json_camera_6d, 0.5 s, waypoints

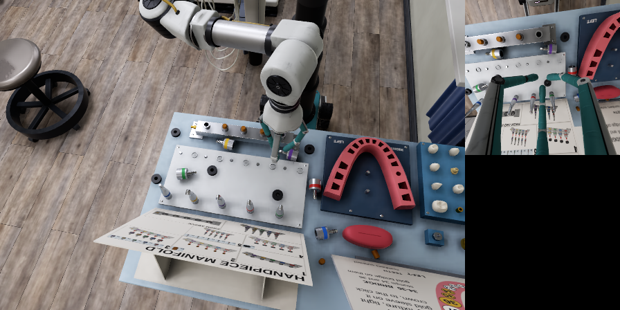R 117 -13 813, 7 45 89, 67 64 -38, 22, tips 0 -18 199, 15 9 199, -15 8 199. Base. Camera 868, -8 -45 -89
{"arm": {"position": [0.117, -0.013, 0.813], "rotation": [0.739, -0.623, 0.256, 0.669, 0.638, -0.381], "gripper": 0.022, "thumb": [0.000, -0.018, 0.199], "index": [0.015, 0.009, 0.199], "middle": [-0.015, 0.008, 0.199]}, "base": [0.000, 0.000, 0.000]}

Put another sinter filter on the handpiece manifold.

{"arm": {"position": [0.116, -0.013, 0.814], "rotation": [0.740, -0.623, 0.254, 0.669, 0.638, -0.383], "gripper": 0.022, "thumb": [0.000, -0.017, 0.199], "index": [0.015, 0.009, 0.199], "middle": [-0.015, 0.008, 0.199]}, "base": [0.028, 0.118, -0.001]}
